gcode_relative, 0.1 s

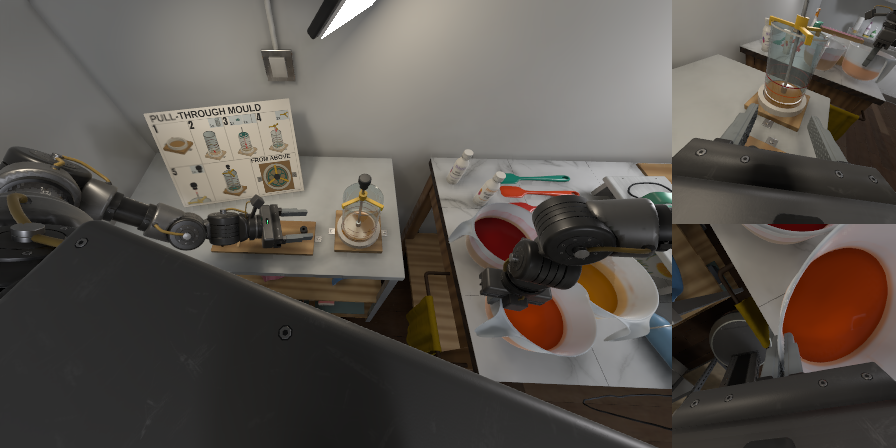R 387 -278 112, 1 -15 -99, 12 -98 15, 4. L 412 231 115, 55 -77 -31, -81 -58 0, 70. Base. Head 21 59. Camera 116 22 705, 48 19 -86, 36 -93 0

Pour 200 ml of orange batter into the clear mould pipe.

T1 G91 G1 X-0.1 Y0.1 Z24.7 A0.1 B0.1 C0.1 S0.0
